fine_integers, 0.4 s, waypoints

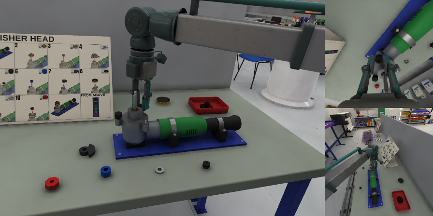R 740 -602 119, 0 0 -100, -67 74 0, 23. Base. Camera 846 -4 403, -25 -86 -44, -97 25 7
73965,-60226,11920,11321,-29290,46,2307,0,0,0

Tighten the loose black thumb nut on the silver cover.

73974,-60231,13987,22672,-21749,58,2309,-20,0,0
